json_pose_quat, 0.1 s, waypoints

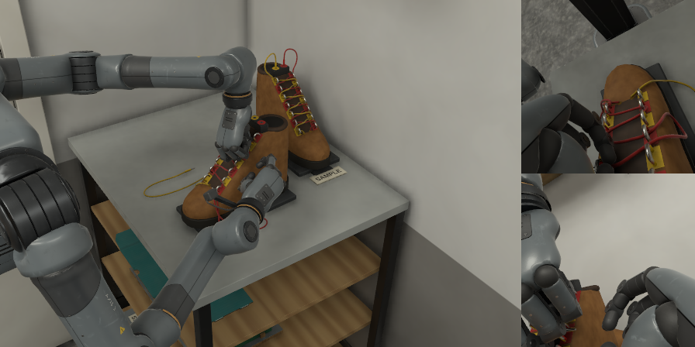R 602 -49 147, 43 85 -32, 83 -23 50, 3, tips 17 33 107, 25 60 109, 6 44 75, -13 40 67. L 606 6 164, 50 2 -86, 83 28 49, 0, tips 16 -38 107, 24 -52 109, 6 -45 64, -14 -43 57. Base. Camera -100 -944 951, 51 64 -58, 78 -62 0
{"right": {"position": [0.602, -0.049, 0.147], "rotation": [0.158, -0.547, -0.600, -0.562], "gripper": 0.003, "thumb": [0.017, 0.033, 0.107], "index": [0.025, 0.060, 0.109], "middle": [0.006, 0.044, 0.075], "ring": [-0.013, 0.040, 0.067]}, "left": {"position": [0.606, 0.006, 0.164], "rotation": [0.202, 0.577, 0.774, 0.164], "gripper": 0.000, "thumb": [0.016, -0.038, 0.107], "index": [0.024, -0.052, 0.109], "middle": [0.006, -0.045, 0.064], "ring": [-0.014, -0.043, 0.057]}, "base": [0.000, 0.000, 0.000]}

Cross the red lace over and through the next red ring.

{"right": {"position": [0.601, -0.049, 0.147], "rotation": [0.153, -0.547, -0.600, -0.564], "thumb": [0.017, 0.032, 0.107]}, "left": {"position": [0.606, 0.004, 0.164], "thumb": [0.019, -0.045, 0.104], "index": [0.024, -0.046, 0.105], "ring": [-0.013, -0.043, 0.057]}}
